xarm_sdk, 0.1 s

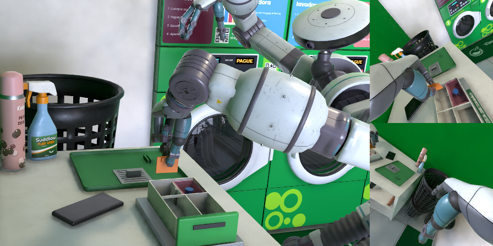R 555 -161 333, -1 0 -100, 90 44 0, 119, tips 21 -14 152, 30 130 154, 6 130 155. L 618 533 138, 5 -6 -100, -49 87 -8, 0, tips 21 -44 153, 24 -71 155, 9 -56 78. Camera 562 1647 550, 2 -96 -28, -100 -4 7
right.set_servo_cartesian([554.7, -161.0, 332.5, -179.7, -0.1, 115.8])
right.set_gripper_position(850)
right.move_thumb(21.3, -13.6, 151.9)
right.move_index(29.9, 129.6, 153.6)
right.move_middle(5.8, 130.3, 154.5)
left.set_servo_cartesian([617.9, 533.1, 137.6, -175.5, 0.5, -150.8])
left.set_gripper_position(0)
left.move_thumb(21.4, -44.4, 152.6)
left.move_index(24.2, -71.2, 154.8)
left.move_middle(8.8, -56.3, 78.1)

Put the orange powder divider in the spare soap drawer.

right.set_servo_cartesian([554.6, -161.2, 332.5, -179.7, -0.1, 115.8])
right.move_thumb(21.2, -13.5, 151.9)
right.move_index(30.0, 129.5, 153.6)
left.set_servo_cartesian([616.3, 543.1, 121.6, -176.2, 0.2, -151.1])
left.move_thumb(22.7, -57.2, 148.8)
left.move_index(26.2, -57.4, 149.7)
left.move_middle(8.8, -56.4, 78.0)
